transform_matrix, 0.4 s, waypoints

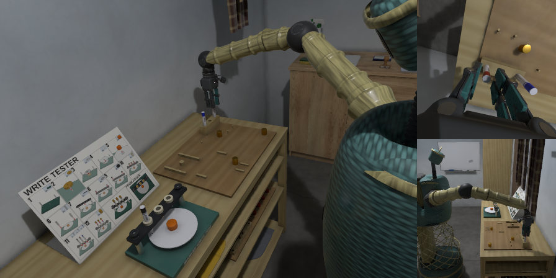R 902 -566 144, 0 0 -100, -1 100 0, 31. Base. Camera 105 595 794, 51 -68 -53, -84 -52 -13
matrix: -1.000 -0.013 -0.002 0.902 -0.013 1.000 0.001 -0.566 0.001 0.001 -1.000 0.144; gripper: 0.031
base: 0.000 0.000 0.000

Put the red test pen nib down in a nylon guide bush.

matrix: -1.000 -0.012 0.000 0.902 -0.012 1.000 0.001 -0.566 0.000 0.001 -1.000 0.130
